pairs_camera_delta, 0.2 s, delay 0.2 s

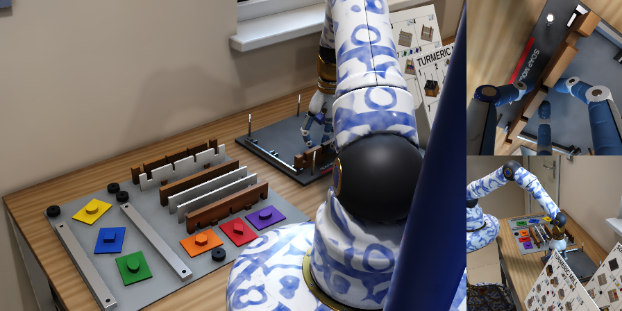R 226 -28 1175, -1 85 52, -62 -41 67, 31, tips 0 -24 147, 20 12 146, -20 12 146. Base. Camera 662, 1 -84 -54

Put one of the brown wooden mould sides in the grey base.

position x=-24 y=+11 z=-14 rotation rx=+0.8 ry=+0.0 rz=-0.1 grip=+1 thumb thumb_x=+0 thumb_y=+0 thumb_z=+0 index index_x=+0 index_y=+0 index_z=+1 middle middle_x=-1 middle_y=+0 middle_z=+0 | base forward=+0 left=+0 turn_left=+0.0
